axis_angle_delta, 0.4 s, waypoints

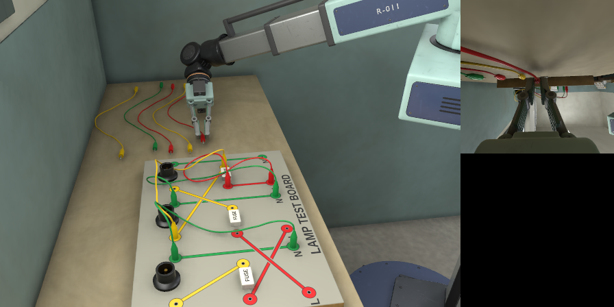R 608 154 -1, -43 69 -58, -85 -53 0, 10. Base. Camera 119 967 528, 38 -76 -53, -90 -44 -2

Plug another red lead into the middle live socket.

position: -9.0 8.1 10.2; rotation: -0.79 -0.56 0.24 25.5; gripper: 0.0
